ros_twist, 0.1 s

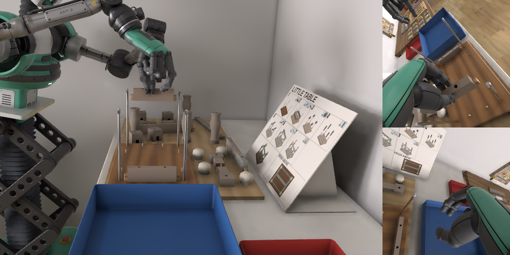R 544 -435 306, 3 0 -100, 94 -33 3, 31, tips 15 24 124, 24 70 125, 6 70 126, -10 40 66, -21 39 59. L 490 -128 243, 0 0 -100, -12 99 0, 11, tips 15 -35 126, 22 -61 127, 4 -61 128, -10 -40 66, -22 -39 60. Base. Camera 643 -1336 459, -1 96 -27, 100 2 4

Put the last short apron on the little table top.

right_twist: {linear: {x: 0.000, y: 0.000, z: 0.000}, angular: {x: 0.00, y: 0.00, z: 0.00}}
right_gripper: {position: 0.031}
right_thumb: {thumb_x: 0.000, thumb_y: 0.000, thumb_z: 0.000}
right_index: {index_x: 0.000, index_y: 0.000, index_z: 0.000}
right_middle: {middle_x: 0.000, middle_y: 0.000, middle_z: 0.000}
right_ring: {ring_x: 0.000, ring_y: 0.000, ring_z: 0.000}
right_little: {little_x: 0.000, little_y: 0.000, little_z: 0.000}
left_twist: {linear: {x: 0.000, y: 0.003, z: -0.192}, angular: {x: 0.00, y: 0.00, z: 0.00}}
left_gripper: {position: 0.000}
left_thumb: {thumb_x: 0.000, thumb_y: 0.000, thumb_z: 0.000}
left_index: {index_x: 0.000, index_y: 0.000, index_z: 0.000}
left_middle: {middle_x: 0.000, middle_y: 0.000, middle_z: 0.000}
left_ring: {ring_x: 0.000, ring_y: 0.000, ring_z: 0.000}
left_little: {little_x: 0.000, little_y: 0.000, little_z: 0.000}
cmd_vel: {linear: {x: 0.000, y: 0.000}, angular: {z: 0.00}}
